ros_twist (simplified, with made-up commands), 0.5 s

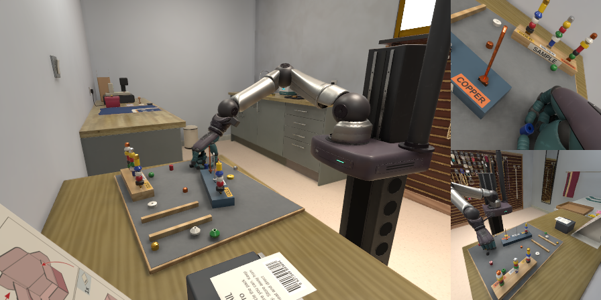R 546 -135 9, -2 10 -99, 98 17 0, 8, tips 17 30 107, 18 62 108, 6 44 74, -10 40 66, -21 40 59. Base. Camera 704 667 334, -27 -92 -30, -96 29 -2

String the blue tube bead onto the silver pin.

twist: {linear: {x: 0.000, y: 0.000, z: 0.000}, angular: {x: 0.00, y: 0.00, z: 0.00}}
gripper: {position: 0.002}
thumb: {thumb_x: 0.000, thumb_y: 0.007, thumb_z: -0.002}
index: {index_x: 0.002, index_y: -0.009, index_z: -0.003}
middle: {middle_x: 0.000, middle_y: 0.000, middle_z: 0.000}
ring: {ring_x: 0.000, ring_y: 0.000, ring_z: -0.002}
little: {little_x: 0.000, little_y: 0.000, little_z: 0.000}
cmd_vel: {linear: {x: 0.000, y: 0.000}, angular: {z: 0.000}}
